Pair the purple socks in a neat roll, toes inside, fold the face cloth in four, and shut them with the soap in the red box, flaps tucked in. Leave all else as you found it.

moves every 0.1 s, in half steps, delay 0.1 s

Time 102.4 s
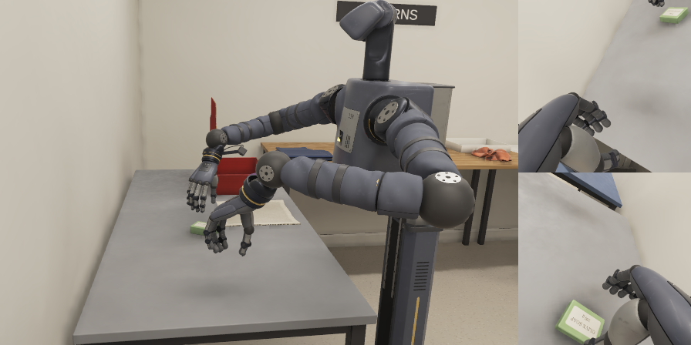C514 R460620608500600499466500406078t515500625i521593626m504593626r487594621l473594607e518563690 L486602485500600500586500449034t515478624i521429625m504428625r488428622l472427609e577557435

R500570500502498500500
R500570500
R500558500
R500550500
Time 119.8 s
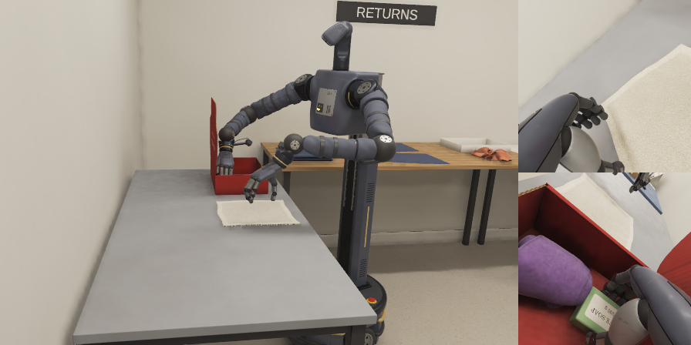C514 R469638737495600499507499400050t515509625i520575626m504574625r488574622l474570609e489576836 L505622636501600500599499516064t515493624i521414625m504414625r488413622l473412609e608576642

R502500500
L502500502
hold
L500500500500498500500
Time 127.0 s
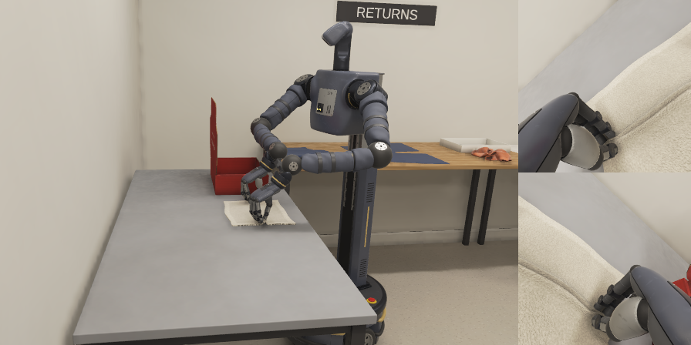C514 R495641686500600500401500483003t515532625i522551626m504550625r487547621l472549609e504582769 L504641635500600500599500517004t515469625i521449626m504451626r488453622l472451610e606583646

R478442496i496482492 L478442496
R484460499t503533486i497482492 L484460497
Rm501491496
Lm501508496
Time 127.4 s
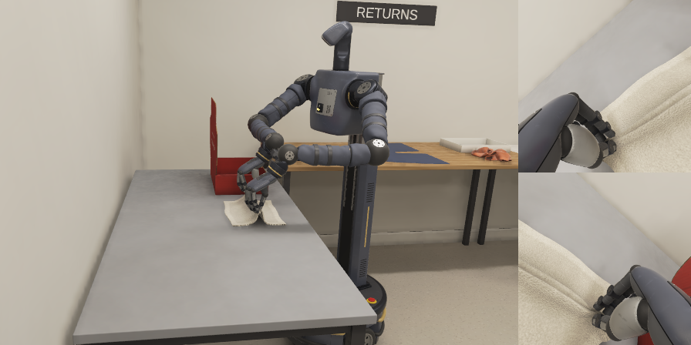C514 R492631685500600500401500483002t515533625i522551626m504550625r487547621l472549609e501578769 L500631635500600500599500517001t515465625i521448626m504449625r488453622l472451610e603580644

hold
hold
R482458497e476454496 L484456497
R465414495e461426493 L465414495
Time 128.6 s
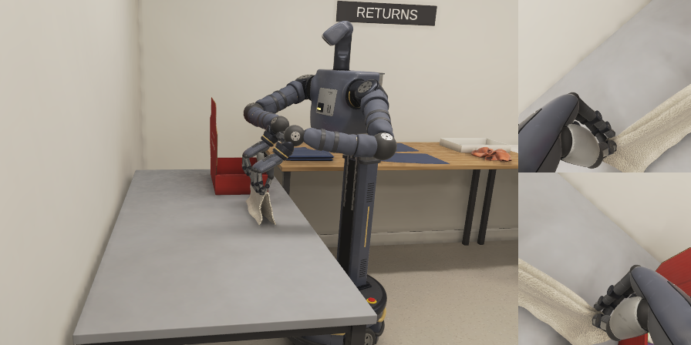C514 R498616686500600500401500483002t515533625i521551626m505550625r487547621l472549609e495565767 L506616636500600500599500517001t516465625i521448626m505449625r488453622l472451610e608574641

R555558512 L555558512
R555558510 L555558510
R551554508 L551554508
R547550508 L545550508e540492501
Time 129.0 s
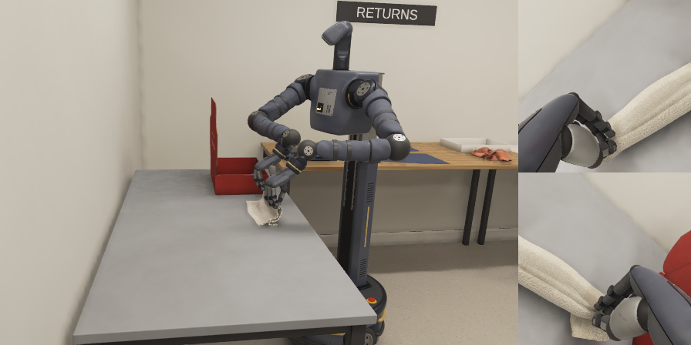C514 R510629688500600500401500483002t515533625i521551626m505550625r487547621l472549609e501574766 L518629638500600500599500517001t516465625i521448626m505449625r488453622l472451610e620575641

R543550509 L543550509
R541546509e535548505 L541546509
R525528506e527538508 L527528506
R508510503 L510510501
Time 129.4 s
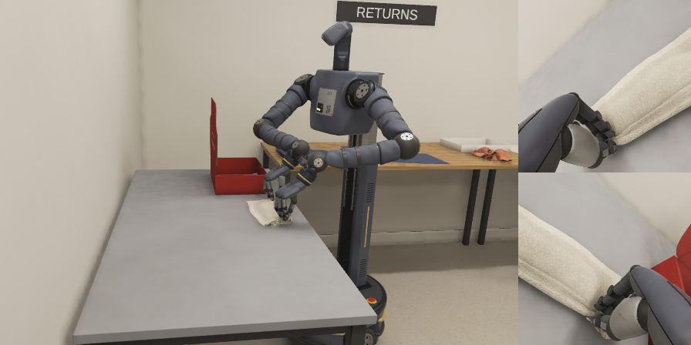C514 R519639690500600500401500483002t515533625i521551626m505549625r487547621l472549609e507582766 L527639640500600500599500517001t516465625i521448626m505449625r488453622l472451610e628573642

hold
hold
R500502500m500492496 L500500500t503470487i498517493
R500500500t502521492i499493497m500502499r499508502l498507502 L500498500t501482493i499506497m499499499r499492501l498493501
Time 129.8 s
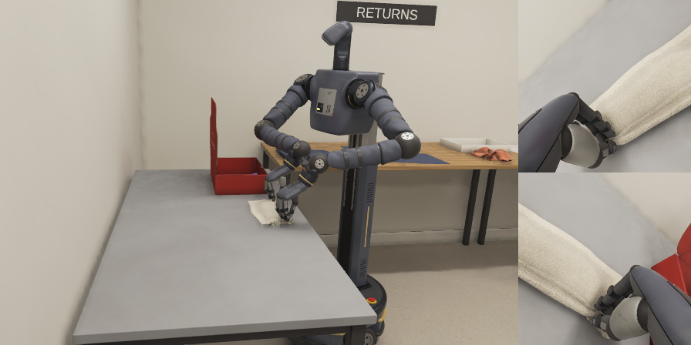C514 R519639690500600500401500483002t515533625i521551626m505549626r487547621l472549609e508584766 L527639640500600500599500517001t516465625i521448626m505449625r488453622l472451610e629573642

R502498502t500497499i500515502m499516501r498524502l497518502 L502496500t500505499i500483502m499487500r499477501l497481502
R504498502t500480499i500525500m500526500r499531501l500530500 L504496500t499521500i500475500m499475500r498467501l500468500
R506496502t500476500i499529499m500523500r501524499 L508494501t499526500i499474499m500472500r500478500
R508488501500498500500t500480500i499526497m500515499r502512498 L510488503500502500500i499482498m500481500r502491498
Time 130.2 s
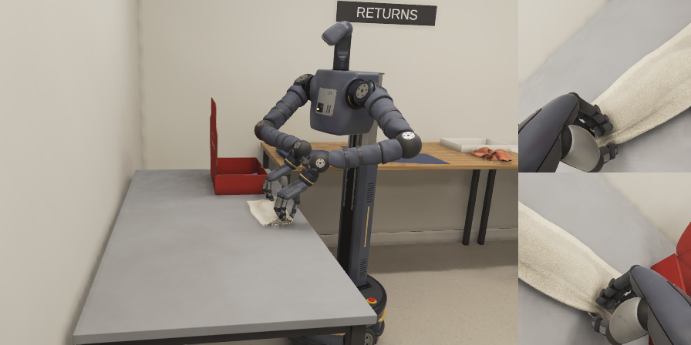C514 R520639690500600500401500483028t515524625i521566626m504569626r486573623l470573611e508584766 L528639640500600500599500517029t516475625i522430627m504431626r486427624l470426611e630572642

R510468501500490500500t500493500i499518497m500509500r502505499l502507499 L510468501500510500500t500508500i499492499m500492500r502495498l502494498
R508450501500482500500i500509498m500505500l501504499 L508450501500518500500t500501500m500499500
R502454500500474500500i501498501r500502500 L500454502500526500500r500496500
R498468496500468500500i501494502 L490466503500532500500
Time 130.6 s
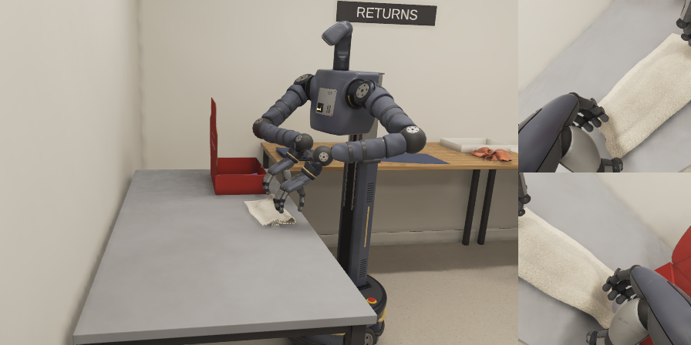C514 R522631690500600500404500474058t515512625i520588623m504581626r488581622l473583609e506582767 L530631640500600500600500507055t515488624i521418625m504418625r488419622l473417609e632567640

R497482492500466500500i500494502e471476512 L480482504500534500500
R499492490500464500500 L473494508500536500500
R501498488502464498500 L467498509500536500500
R501500486500466498500i500499500e487500517 L465500509500536500500
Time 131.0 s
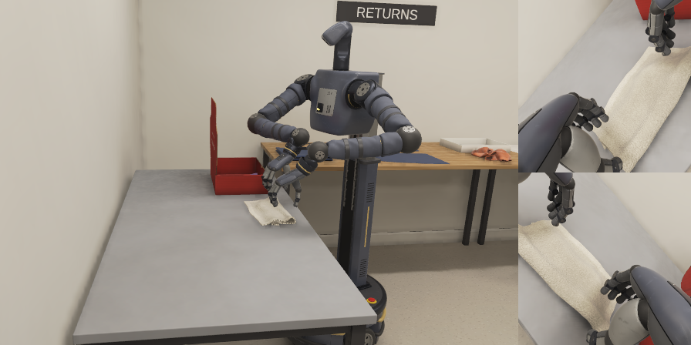C514 R522628688500600500414500449055t515512625i521582626m504581626r487582622l473584609e500577769 L526628641500600500598500481054t515488624i521418625m504419625r488418622l473416609e628567639

R501502486500466500500e493510519 L465502511500536500500
R501502486500464500500e491506517 L465502511500534500500
R501502484498464500500e487494513 L465502509500534500500
R501502484498466500500 L467502509500536500500
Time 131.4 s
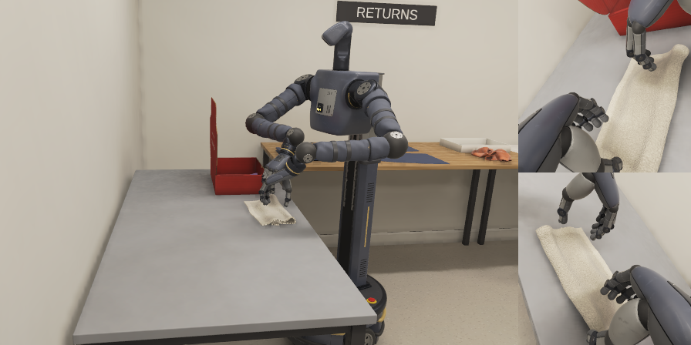C514 R522628685500600500431500428054t515512625i521581626m504581626r487582622l473584609e498577773 L518628643500600500589500455054t515488624i521418625m504419625r488418622l473416609e617572640

R501502486500466500500 L465502509500536500500
R501500486500466500500 L465502511500534500500
R501502486500466500500 L465500511500534500500
R501502486500466498500 L467502511500534500500
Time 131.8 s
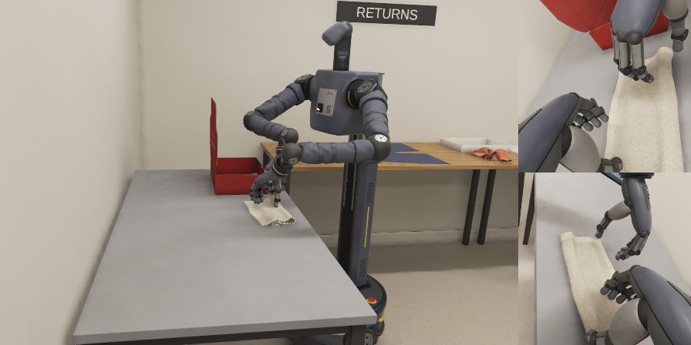C514 R522628682499600500450500414054t515512625i521581626m504582626r487582622l473584609e495575774 L511628645500600500576500435054t515488624i521418625m504419625r488418622l473416609e604576642

R501502482500466498500 L469502515500534500500
R502502480500464500500e494480495 L475502518500536500500
R506504473500464500500e499480484 L482504526500536500500
R505506465500466500500 L488506531498534500500
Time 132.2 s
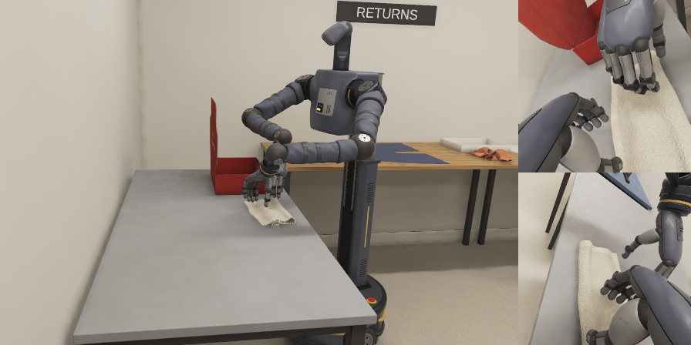C514 R522629678500600501475500403054t515512625i521581626m504582626r487582622l473584609e494571774 L504629648500600500556500417054t515488624i521418625m504419625r488418622l473416609e590576645

R507506461500466500500e514498477 L491506535498534500500
R507506461498464500500e520508478 L493506537500534500500
R507508463498464500500 L493508539500534500500
R505506467500468500500 L493506537500532500500
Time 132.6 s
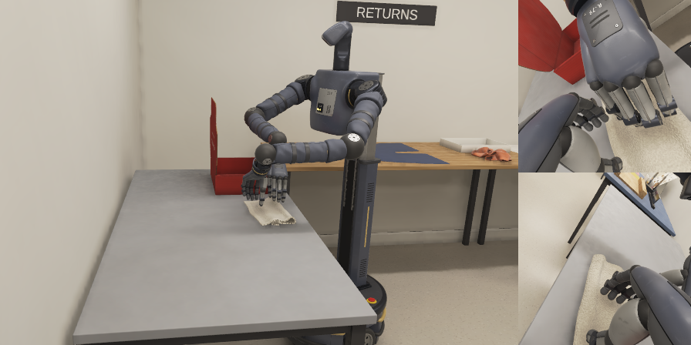C514 R524631669500600500505500400054t515512625i521581626m504582626r487582622l473584609e497570769 L502631657500600500529500404054t515488624i521418625m504419625r488418622l473416609e582576648

R504502480500480500500 L496504522500520500500
hold
R500500500 L502498500
hold
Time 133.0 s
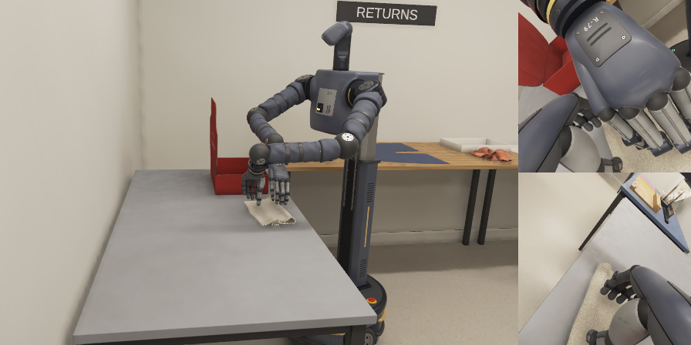C514 R524631665500600501517501401054t515512625i521581626m504582626r487582622l473584609e500569764 L501631661500600500517500401054t515488624i521418625m504419625r488418622l473416609e577576651

R500504502t500504500i500496500m500495500r500496500l500495500 L500504500t500495500i500504500m500504500r500504500l500506500
R498524504500494500500t500505500i500495500r500495500l500494500 L500524498500494500500i500505500m500505500r500505500
R499544508500488500500i500495500m500494500r500495500l500494500 L502542498500488500500t500495500i500505500m500505500r500505500l500506500
R498546506500490500500t500504500i500494500m500494500r500495500l500494500 L502546500500490500500t500496500i500505500m500505500r500505500l500506500
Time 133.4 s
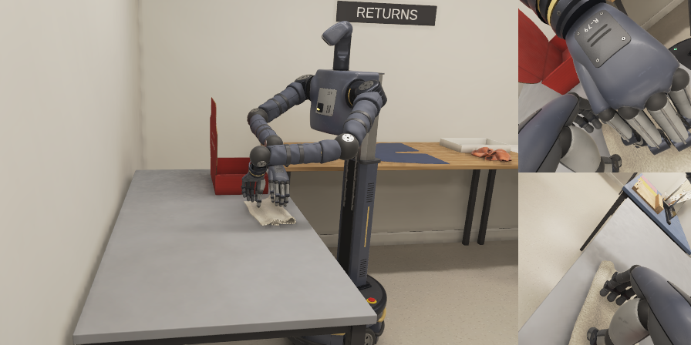C514 R524635665500600500520500402047t515516625i521577626m504577626r487578622l473579609e500571765 L501635661500600500520500402046t515484624i521422625m504423625r488422622l473422609e578577651

R500538502t500504500i500494500m500494500r500495500l500494500 L500538500t500496500i500505500m500505500r500505500l500506500
R500522500t500504500i500494500m500494500r500495500l500494500 L500522500t500496500i500505500m500505500r500505500l500506500
R500508502t500505500i500494500m500494500r500495500l500495500 Lt500496500i500505500m500505500r500505500l500506500
Rt500505500i500494500m500495500r500495500l500495500 Lt500496500i500505500m500505500r500505500l500505500
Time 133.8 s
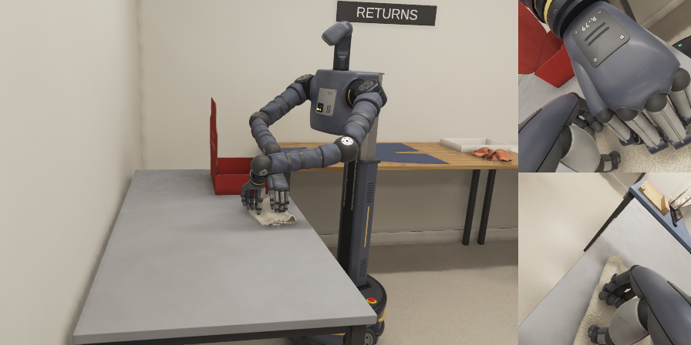C514 R524640666500600500523500403037t515519625i521571626m504570625r487572622l473572609e502574765 L501641661500600500523500403036t515480624i521428625m504428625r488428622l472429609e578580653

Rt500506500i500493500m500495500r500495500l500495500 Lt500496500i500505500m500505500r500505500l500505500
Rt500506500i500493500m500495500r500494500l500495500 Lt500496500i500505500m500505500r500505500l500505500
Rt500507499i500493499m500495500r500494500l500495500 Lt500495500i500505500m500505500r500505500l500505500
Rt500507499i500492499m500495500r500494500l500495500 Lt500495500i500506500m500505500r500506500l500504500
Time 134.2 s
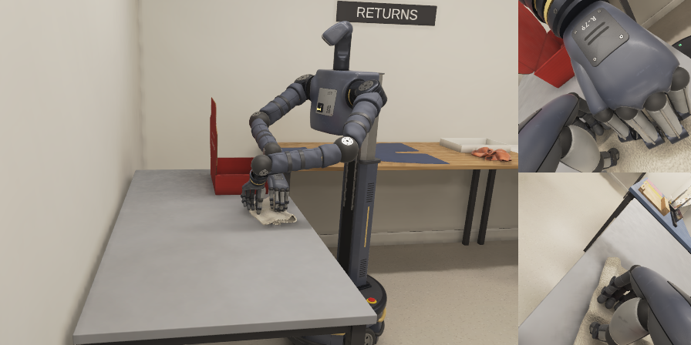C514 R524640666500600500523500403026t515523625i521564626m504564625r487566622l473565609e502574765 L501641661500600500523500403026t515475624i521434626m504435625r488434622l472435609e578580653

Rt500507499i500493499m500495500r500494500l500495500 Lt500495500i500506500m500505500r500506500l500504500
Rt500505500m500495500r500494500l500495500 Lt500495500i500506500m500505500r500506500l500504500
Rt500505500i500495500m500495500r500494500l500495500 Lt500495500i500506500m500505500r500506500l500504500
Rt500505500i500495500m500495500r500494500l500495500 Lt500495500i500506500m500505500r500506500l500504500
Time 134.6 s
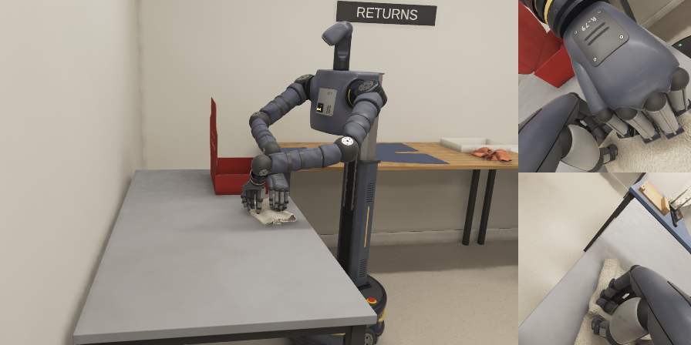C514 R524641666500600500523500403015t515528625i521558625m504558625r487558622l472559609e502574765 L501641661500600500523500403014t515470625i521440626m504441625r488442622l472441609e578580653

Rt500507500i500494500m500495500r500494499l500495500 Lt500495500i500507500m500505500r500506500l500504500
Rt500505499i500493499m500495500r500494499l500495500 Lt500494500i500507499m500505500r500506500l500505500
Rt501503499i500492498m500494499r500494500l500495500 Lt500494500i500508499m500505500r500506500l500505500
Ri500497499m500494499r500495500l500495500 Lt500493499i500508498m500506500r500505499l501505500
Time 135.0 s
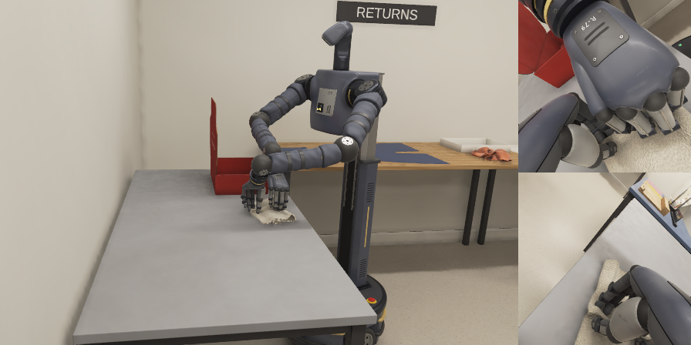C514 R524640666500600500523500403010t514529625i521555627m504554626r487551621l472553609e502574765 L501641661500600500523500403005t515466625i521446626m504446626r488449622l472446609e578580653

Rm500493499 Lt499496499m500506499l501504500
Rt501511498i500494498m500498499 Lt500490497m500503498
Rt502522494i499488496m501496497 Lt501478493i498511496m501505497
Rt504532488i499483493m501493495 Lt503468487i498516493m501508495
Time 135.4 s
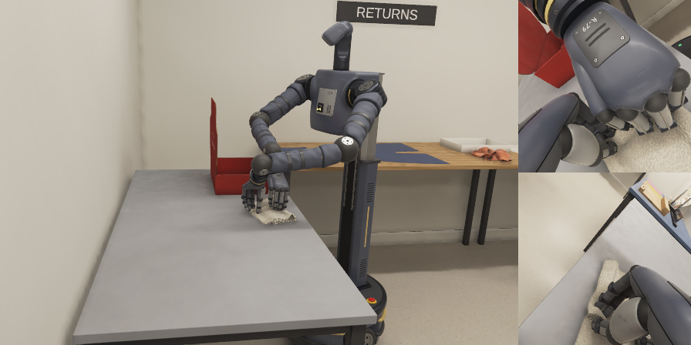C514 R524640666500600500523500403009t514528625i521554626m503550626r487548622l472549609e502574765 L501641661500600500523500403002t515466626i522449626m503449626r488453621l473450609e578580653

R498506502t505533487i498482492 L500502500t503466485i498518492m501509495
R500494502 L500490500
R502476502i495486494m501491496 L498474498
R502454500i495485494 L498452500m501508496e505480484
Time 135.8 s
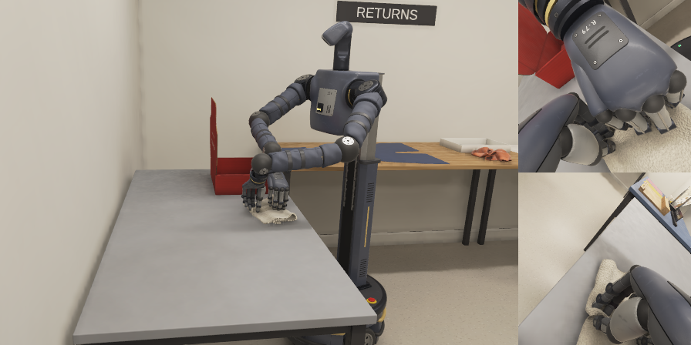C514 R524640666500600500523500403003t514532624i525550625m504552625r487548622l472549609e502574765 L502640661500600499523499403000t514464625i519448626m504449625r488453621l473451609e579580652

R500442500 L500442502e507476481
R500460502t505532487i495484493m500489495 L500460502
R500486502i501482492
Rt507532487m501489495
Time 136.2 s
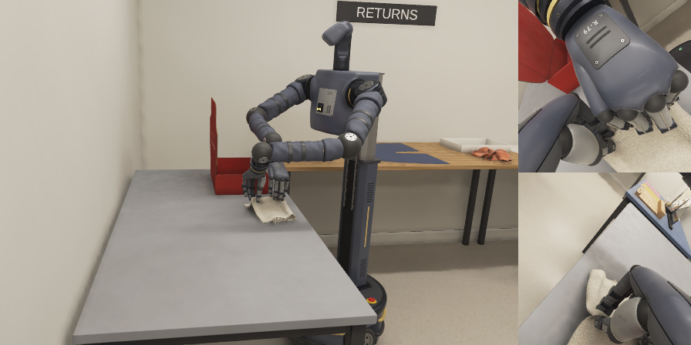C514 R524630666500600500523500403003t511532624i518550625m503551626r487548622l472549609e499570765 L501630661500600499523499403000t514463625i519448626m504450625r488453621l473451609e580576649

Rt507533487
hold
hold
R500458500e488474499 L500456500
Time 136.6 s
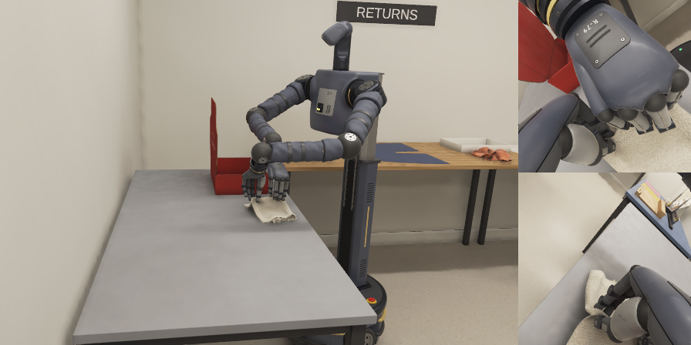C514 R524630666500600500523500403003t512533625i521551626m503552626r487548622l472549609e499570765 L501630661500600500523500403000t514463625i519448626m504450625r488453621l473451609e580576649

R500416500e478452500 L500416500
R500398500e478448500 L500400500
R502400502e482450499 L502402502
R500402502500500500500e486450495 L500400500
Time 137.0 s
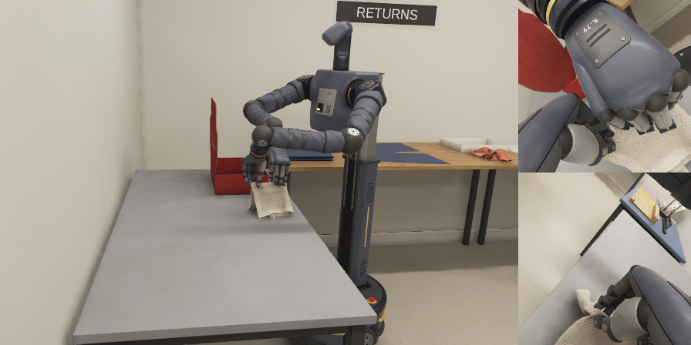C514 R524613666500600500523500403003t512533625i521551626m503552626r487548622l472549609e495562765 L501613661500600499523500403000t514463625i519448626m504450625r488453621l473451609e580571646

R500404500e488444495 L500402500
R500402500e488426495 L500404500
R500408500e492430497 L500410500
R500444500e498460496 L500444502
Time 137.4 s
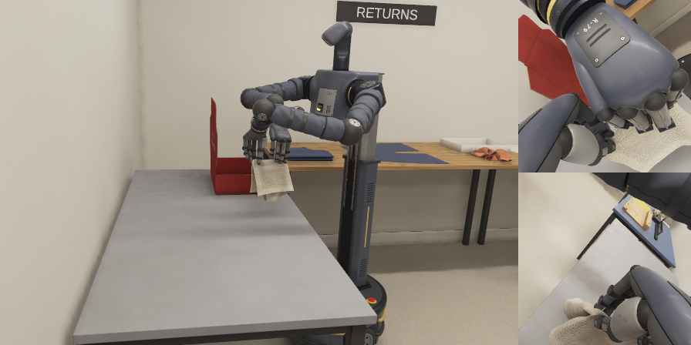C514 R524591666500600500523500403003t512533625i521551626m503552626r487548622l472549609e492548765 L501591660500600500523500403000t514463625i519448626m504450625r488453621l473451609e579563643

L500482502
R500500500
hold
hold
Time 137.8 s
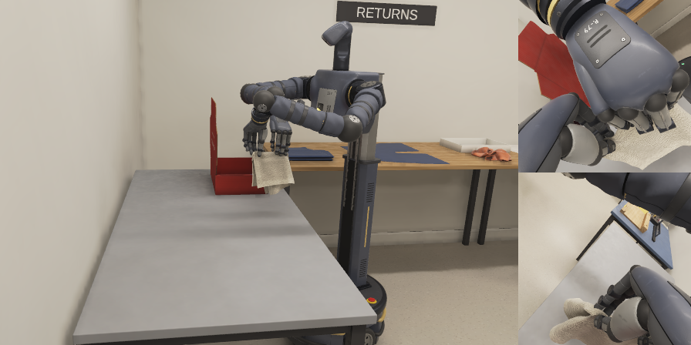C514 R524587666500600500523500403003t512533625i521551626m503552626r487548622l472549609e492543764 L501586661500600500523500403000t514463625i519448626m504450625r488453621l473451609e578560643

R500500502
hold
R498500502 L500500502
hold
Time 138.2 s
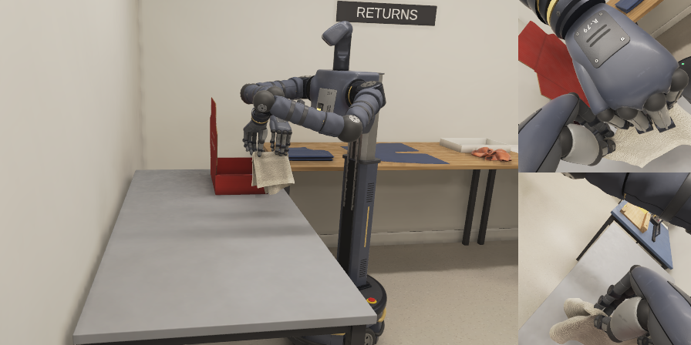C514 R524587666500600500523500403003t512533625i521551626m503552626r487548622l472549609e491543764 L501587661500600500523500403000t514463625i519448626m504450625r488453621l473451609e578560643

hold
hold
hold
hold
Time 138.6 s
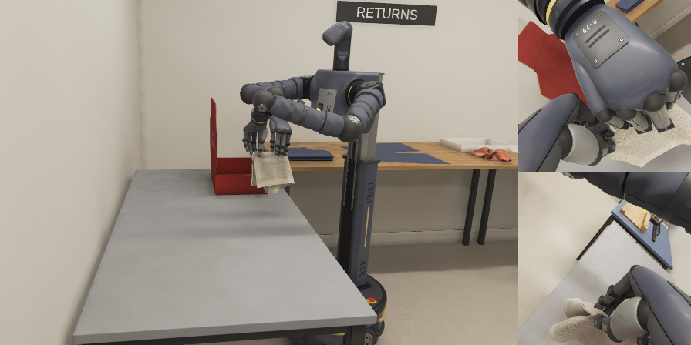C514 R524587666500600500523500403003t512533625i521551626m503552626r487548622l472549609e491543765 L501587661500600500523500403000t514463625i519448626m504450625r488453621l473451609e578560643

hold
hold
hold
hold
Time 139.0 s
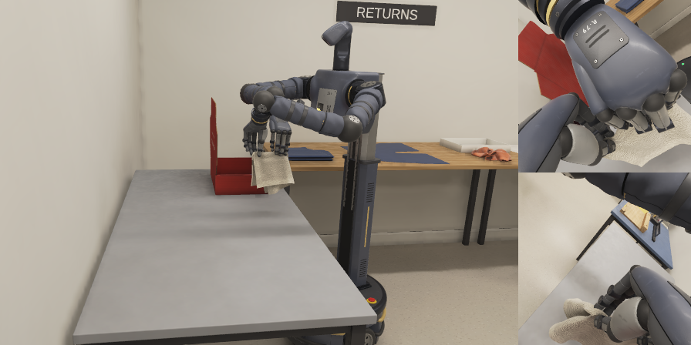C514 R524587666500600500523500403003t512533625i521551626m503552626r487548622l472549609e491543765 L501587661500600500523500403000t514463625i519448626m504450625r488453621l473451609e578560643

hold
hold
hold
hold
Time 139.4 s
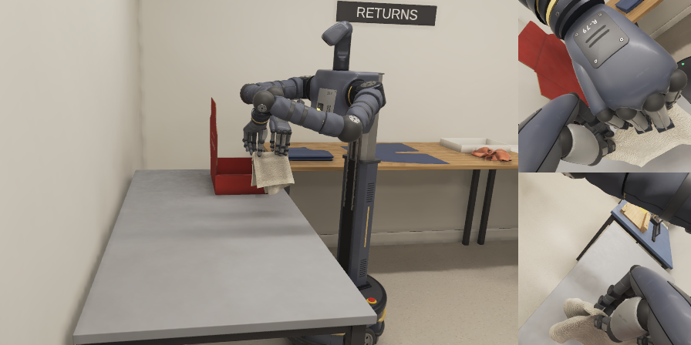C514 R524587666500600500523500403003t512533625i521551626m503552626r487548622l472549609e491543765 L501587661500600500523500403000t514463625i519448626m504450625r488453621l473451609e578560643

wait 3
R503504510 L501518510503500490500
R504508520 L502534520504500480500
R502510524 L504542524506500475500
R502510522 L506540522506500475500
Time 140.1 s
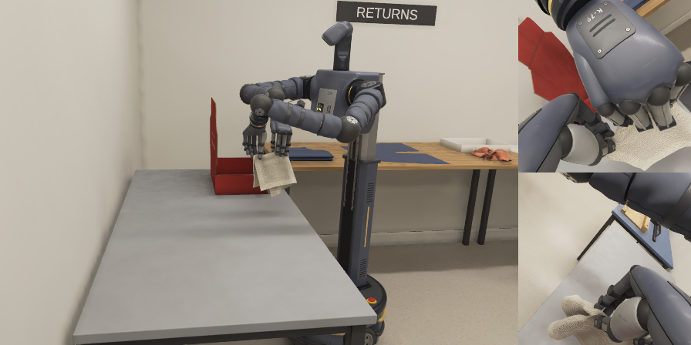C514 R525588668500600500523500403003t512533625i521551626m503552626r487548622l472549609e490544766 L502590663508600502523500403000t514463625i519448626m504450625r488453621l473451609e575561644

R504510522 L508540523506500477500
R504510522 L512538523504500478500
R504510522 L514538523504500476500
R504510522 L514538525506500475500
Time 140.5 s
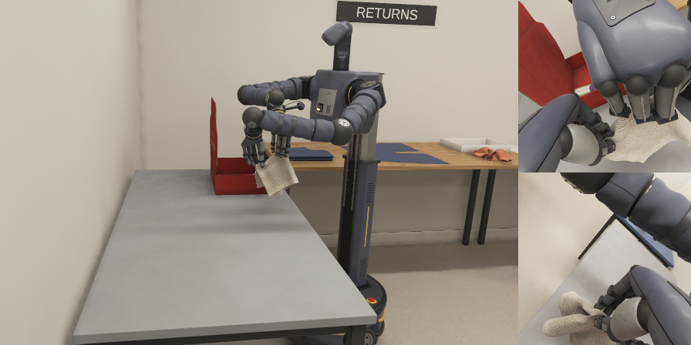C514 R525590673500600500523500403003t512533625i521551626m503552627r487548622l472549609e488545770 L504599668526596506523500403000t514463625i519448626m504450625r488453621l473451609e571564648

R504510522 L516536525506500477500
R504508520 L518532523504500480500
R503504512 L511520513503500486500
L504506506
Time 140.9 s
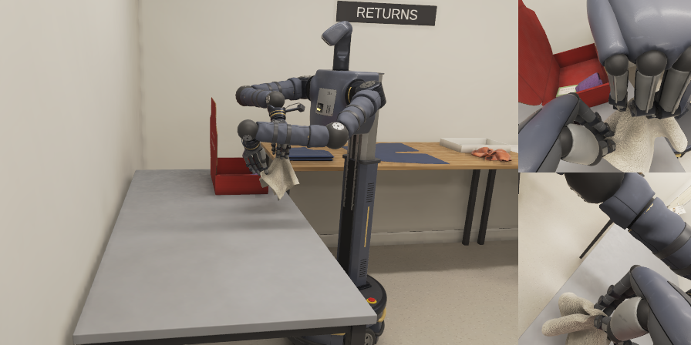C514 R526592678500600500523500403003t512533625i521550626m503552627r487547622l472549609e486546774 L509607673542590510523500403000t514463625i519448626m504450625r488453621l473451609e568568652

Rm502488494
hold
R500498500
hold
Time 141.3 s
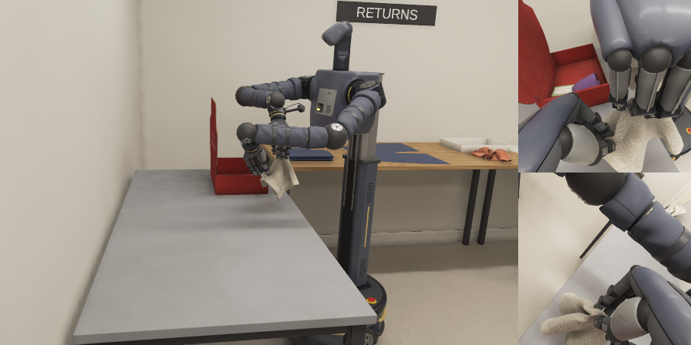C514 R526592678500600500523500403003t512533625i521550626m502551627r487547622l472549609e486546774 L509608674545589510523500403000t514463625i519448626m504450625r488453621l473451609e567569652

hold
R500498498 L500500498
hold
R500498500
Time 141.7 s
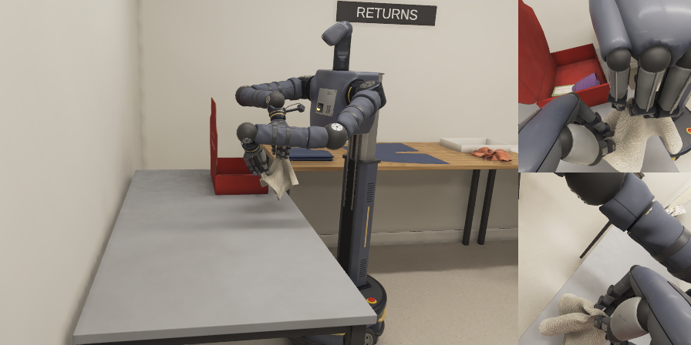C514 R526592678500600500523500403003t512533625i521550626m502551627r487547622l472549609e486546774 L509608674545589510523500403000t514463625i519448626m504450625r488453621l473451609e567568652

hold
hold
hold
hold
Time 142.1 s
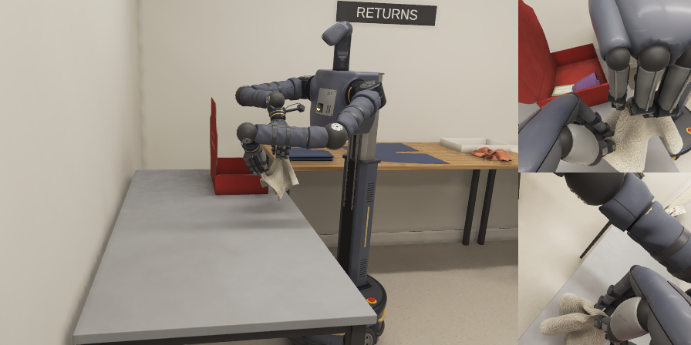C514 R526592678500600500523500403003t512533625i521550626m502551627r487547622l472549609e486546774 L509608674545589510523500403000t514463625i519448626m504450625r488453621l473451609e567568652

hold
hold
hold
hold
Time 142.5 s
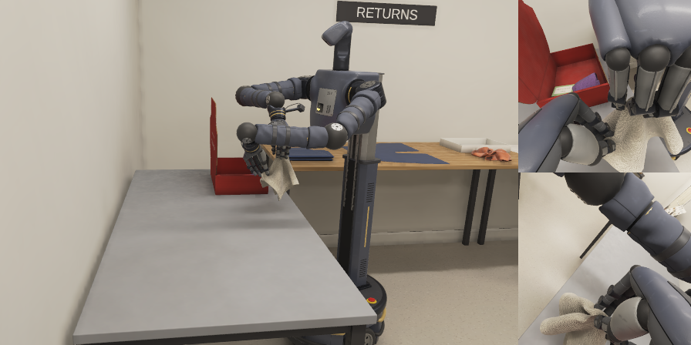C514 R526592678500600500523500403003t512533625i521550626m502551627r487547622l472549609e486546774 L509608674544589510523500403000t514463625i519448626m504450625r488453621l473451609e567568652

Lt504471488i500516494m501505497r499498501l499498501
Lt502490496i502498500m500492500r499490501l497491502
Lt501514500i502480501m500481501r498473502l498473502
Lt501525500i502472500m500471501r500472501l500471500
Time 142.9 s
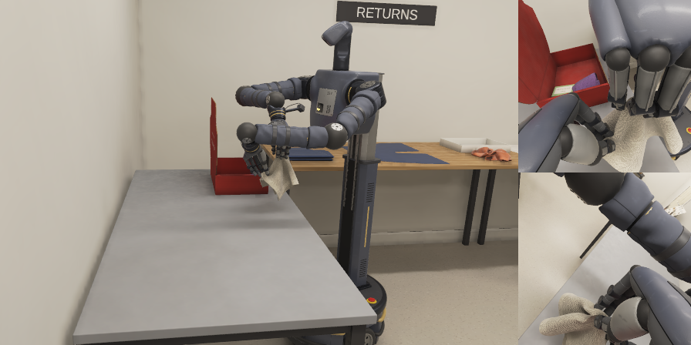C514 R526592678500600500523500403003t512533625i521550626m502551627r487547622l472549609e486546774 L509608674544589510523500403001t514463625i519446626m504447625r487450622l472448610e567568652

Lt500528500i501475498m500476500r501482499
Lt500516499i500487498m500487499r502490498
Lt500505499r501493499l501495499
hold
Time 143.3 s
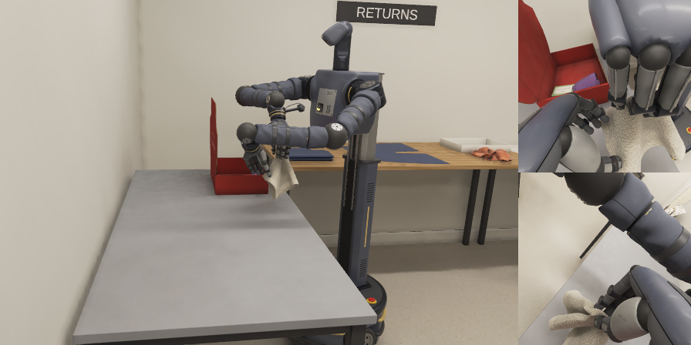C514 R526592678500600500523500403003t512533625i521551626m502551627r487547622l472549609e486546774 L509608674544589510523500403054t515488624i521419625m504419626r487423622l471420610e567568652

Li500501500
hold
hold
hold
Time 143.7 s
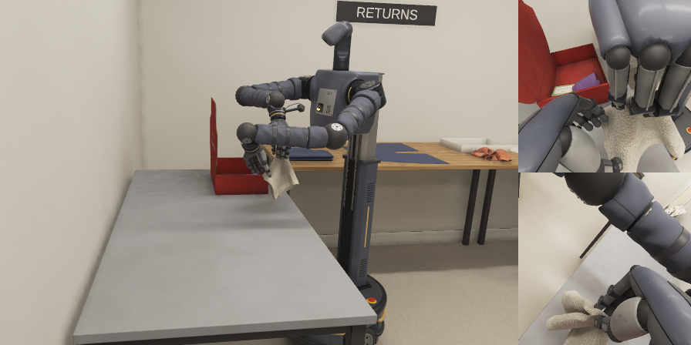C514 R526592678500600500523500403003t512533625i521551626m502551627r487547622l472549609e486546774 L509608674544589510523500403055t515488624i521419625m504418625r488418622l472417610e567568652

hold
hold
hold
hold
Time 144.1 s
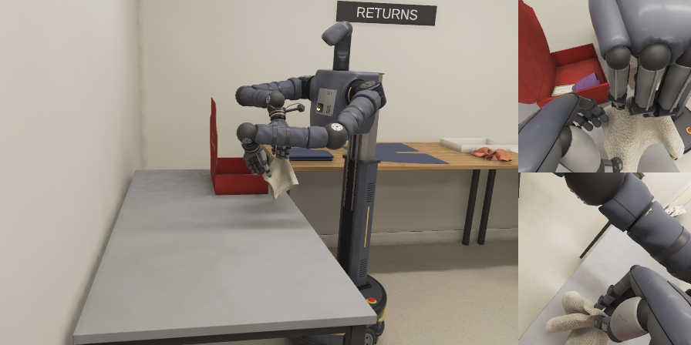C514 R526592678500600500523500403003t512533625i521551626m502551627r487547622l472549609e486546774 L509608674544589510523500403054t515488624i521419625m504418625r488418622l472416610e567568652

hold
hold
hold
hold
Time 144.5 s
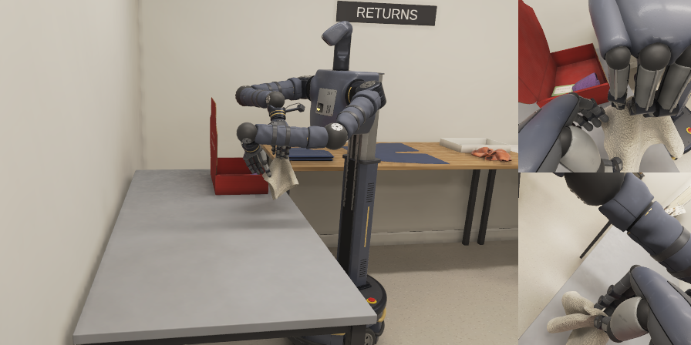C514 R526592678500600500523500403003t512533625i521551626m502551627r487547622l472549609e486546774 L509608674544589510523500403054t515488624i521419625m504418625r488418622l472416610e567568652

hold
hold
hold
hold
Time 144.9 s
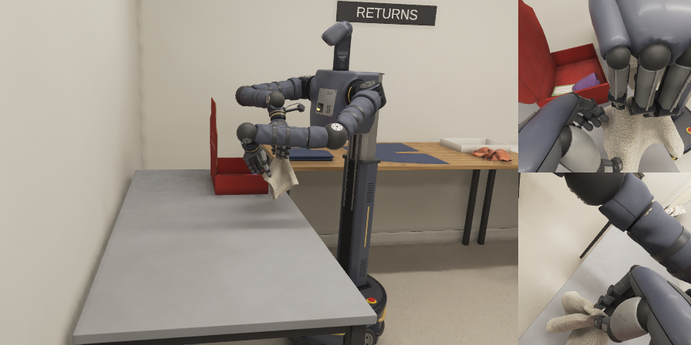C514 R526592678500600500523500403003t512533625i521551626m502551627r487547622l472549609e486546774 L509608674544589510523500403054t515488624i521419625m504418625r488418622l472416610e567568652

hold
hold
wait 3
L486478477495502514500t500508500i500492500m500492500r500492500l501494500
L474458452490504527500t500516500i500483500m500484500r500484500l501488497
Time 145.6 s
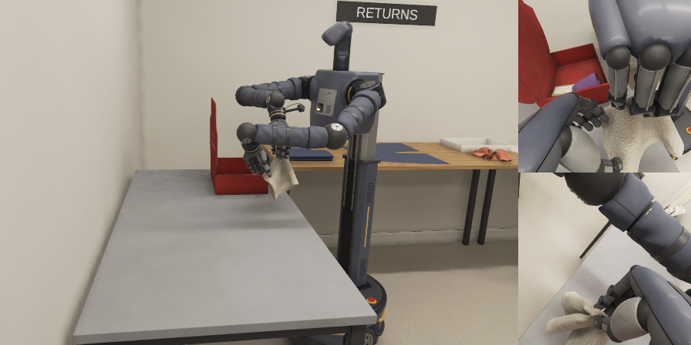C514 R526592678500600500523500403003t512533625i521551626m502551627r487547622l472549609e486546774 L509608674544589510523500403054t515488624i521419625m504418625r488418622l472416610e567568652

L482466427492506529500t500522499i500480500m500477500r500477500l500484494e508462479
R500498502 L499488412496508528500t500517499i500486500l500488495
R495494516 L515498410496508530500i500492499l499491496
R489488533 L526500424496506530500
